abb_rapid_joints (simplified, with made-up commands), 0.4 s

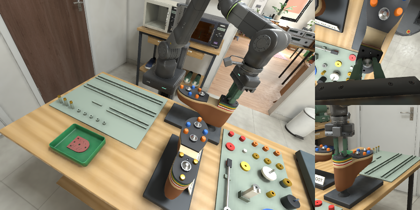R joints -56 35 68 0 77 122, 419 416 221, 0 -1 -100, -91 -41 0, 23. Torso joints 412. Base. Camera 982 286 541, -72 -22 -66, -42 89 15
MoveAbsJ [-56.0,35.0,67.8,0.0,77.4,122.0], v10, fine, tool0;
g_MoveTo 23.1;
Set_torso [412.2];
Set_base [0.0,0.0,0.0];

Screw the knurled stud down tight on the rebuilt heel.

MoveAbsJ [-56.1,34.9,68.1,-0.3,77.2,128.7], v10, fine, tool0;
g_MoveTo 33.9;
Set_base [0.0,0.1,0.0];
